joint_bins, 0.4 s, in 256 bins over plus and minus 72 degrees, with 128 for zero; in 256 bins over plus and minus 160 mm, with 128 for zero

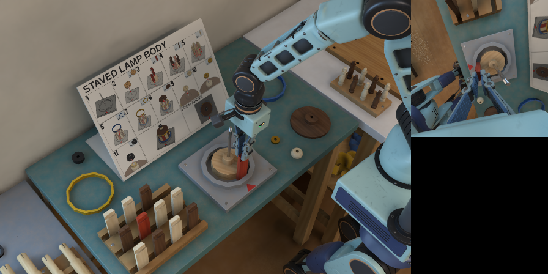R joints -58 23 -23 124 15 36 110, 337 240 943, 0 0 -100, 100 7 0, 9. Torso joints 394. Base. Camera -230 828 2028, 48 -39 -78, -62 -78 1

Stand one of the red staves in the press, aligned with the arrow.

128 129 129 128 129 127 128 0 128 128 128 128
